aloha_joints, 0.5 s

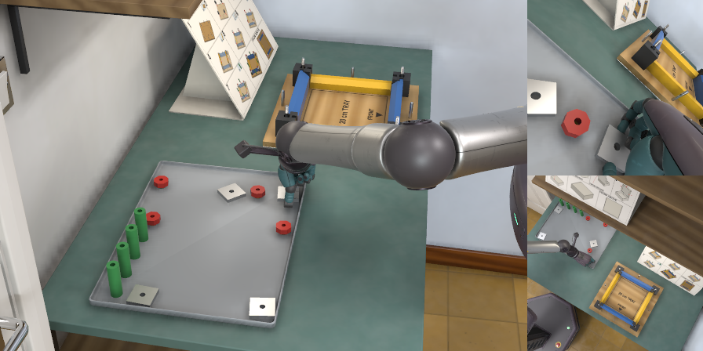R joints -38 83 -64 90 49 37 56, 572 -136 803, 0 0 -100, 12 -99 0, 27, tips 16 18 109, 16 75 110, 6 44 73, -10 40 65, -21 39 59. Torso joints 703. Base. Camera 391 1155 1755, 15 -81 -57, -98 -18 0
[-0.659, 1.449, -1.123, 1.573, 0.849, 0.652, 0.984, 0.28, 0.016, 0.018, 0.109, 0.016, 0.075, 0.110, 0.006, 0.044, 0.073, -0.010, 0.040, 0.065, -0.021, 0.039, 0.059, 0.703, 0.000, 0.000, 0.000]

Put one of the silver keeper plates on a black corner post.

[-0.685, 1.339, -1.196, 1.629, 0.810, 0.703, 0.905, 0.09, 0.017, 0.028, 0.105, 0.018, 0.066, 0.105, 0.006, 0.044, 0.067, -0.010, 0.040, 0.059, -0.020, 0.040, 0.055, 0.702, 0.000, 0.000, 0.000]
